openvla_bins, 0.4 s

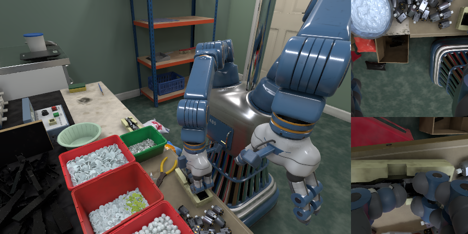R 60 190 591, 7 91 41, 42 34 -84, 4, tips 0 -15 107, 16 12 110, -15 12 110. L 181 118 382, 1 85 52, -55 -43 71, 115, tips 0 72 116, 15 -71 117, -15 -71 117. Camera 510, -1 -85 -52

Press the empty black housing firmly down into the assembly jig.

127 118 121 128 128 128 14 128 128 128 128 128 128 128 128 128 128 128 128 128 128 128 255 128 128 128 128 128 128 128 128 128
